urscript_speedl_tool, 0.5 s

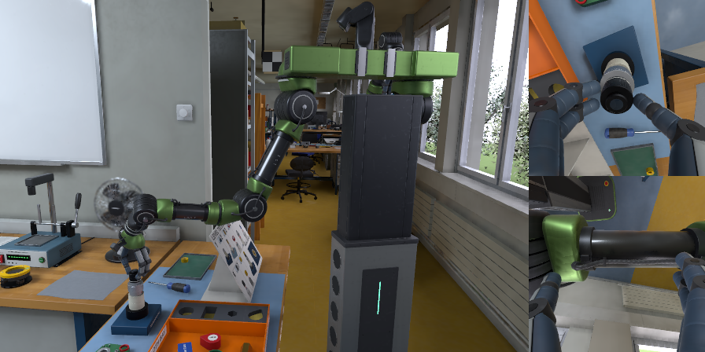R 539 -68 1495, 0 100 0, -18 0 98, 126, tips 0 -75 145, 12 74 147, -12 74 147. L -425 531 1098, 2 100 0, -88 2 47, 37, tips 0 28 145, 12 -27 146, -12 -27 146. Base. Camera 1558, 0 18 98, 100 -1 0

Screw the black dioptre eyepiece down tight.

speedl(in_tool([0.001, 0.000, 0.000, 0.00, 0.00, 0.00]), a=5) # right
rq_move(0) # right
set_thumb([0.000, 0.000, 0.000]) # right
set_index([0.000, 0.000, 0.000]) # right
set_middle([0.000, 0.000, 0.000]) # right
speedl(in_tool([0.000, 0.000, -0.001, 0.00, 0.01, 0.35]), a=5) # left
rq_move(224) # left
set_thumb([0.000, -0.020, -0.002]) # left
set_index([0.000, 0.016, -0.001]) # left
set_middle([0.000, 0.018, -0.001]) # left
set_base([0.000, 0.000, 0.000])
